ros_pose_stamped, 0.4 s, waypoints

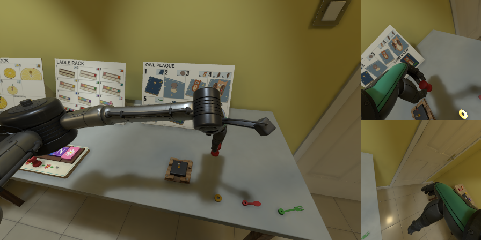R 421 -411 270, -1 0 -100, 69 -72 -1, 96, tips 15 -12 123, 21 106 124, 4 106 125, -13 107 122, -28 104 102. L 469 -21 142, 0 -2 -100, -98 20 0, 19, tips 14 -29 124, 24 -63 126, 5 -62 124, -10 -42 56, -22 -41 51. Base. Head 11 32. Camera 149 18 493, 75 17 -63, 20 -98 -3
right_pose: {position: {x: 0.4210, y: -0.4111, z: 0.2700}, orientation: {x: -0.927, y: -0.374, z: 0.003, w: 0.003}}
right_gripper: {position: 0.0960}
right_thumb: {thumb_x: 0.0150, thumb_y: -0.0120, thumb_z: 0.1231}
right_index: {index_x: 0.0211, index_y: 0.1057, index_z: 0.1242}
right_middle: {middle_x: 0.0040, middle_y: 0.1063, middle_z: 0.1253}
right_ring: {ring_x: -0.0125, ring_y: 0.1067, ring_z: 0.1216}
right_little: {little_x: -0.0281, little_y: 0.1044, little_z: 0.1022}
left_pose: {position: {x: 0.4692, y: -0.0215, z: 0.1424}, orientation: {x: 0.633, y: -0.774, z: 0.007, w: 0.008}}
left_gripper: {position: 0.0188}
left_thumb: {thumb_x: 0.0145, thumb_y: -0.0288, thumb_z: 0.1241}
left_index: {index_x: 0.0239, index_y: -0.0634, index_z: 0.1260}
left_middle: {middle_x: 0.0055, middle_y: -0.0617, middle_z: 0.1243}
left_ring: {ring_x: -0.0103, ring_y: -0.0418, ring_z: 0.0564}
left_little: {little_x: -0.0218, little_y: -0.0413, little_z: 0.0509}
base: {forward: 0.0000, left: 0.0000, turn_left: 0.000}
head: {pan: 0.199, tilt: 0.551}

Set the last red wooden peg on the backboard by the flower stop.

right_pose: {position: {x: 0.4211, y: -0.4115, z: 0.2700}, orientation: {x: -0.927, y: -0.374, z: 0.003, w: 0.002}}
right_thumb: {thumb_x: 0.0149, thumb_y: -0.0120, thumb_z: 0.1231}
left_pose: {position: {x: 0.4667, y: -0.0004, z: 0.1445}, orientation: {x: 0.661, y: -0.750, z: 0.000, w: 0.009}}
left_gripper: {position: 0.0042}
left_thumb: {thumb_x: 0.0167, thumb_y: -0.0453, thumb_z: 0.1195}
left_index: {index_x: 0.0221, index_y: -0.0535, index_z: 0.1229}
left_middle: {middle_x: 0.0055, middle_y: -0.0565, middle_z: 0.1219}
left_ring: {ring_x: -0.0102, ring_y: -0.0437, ring_z: 0.0555}
left_little: {little_x: -0.0214, little_y: -0.0414, little_z: 0.0507}
base: {forward: 0.0000, left: -0.0001, turn_left: 0.000}
head: {pan: 0.201, tilt: 0.549}
